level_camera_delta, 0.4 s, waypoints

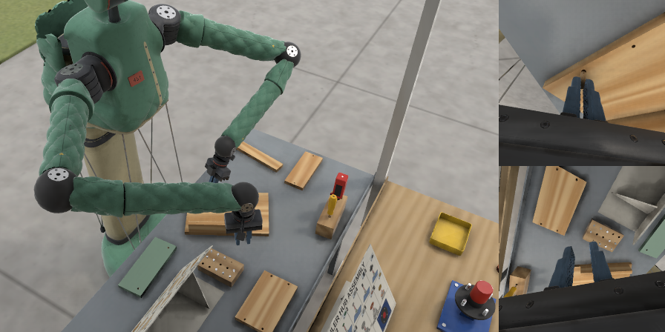R 2 1277 937, 0 100 0, -99 0 -16, 23. L -134 1558 1418, -29 93 -24, 63 0 -77, 6. Base. Camera 1612, 1 71 71, 100 -2 0

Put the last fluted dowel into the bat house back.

R500500500500500500500 L500511500500499501494 B500500500
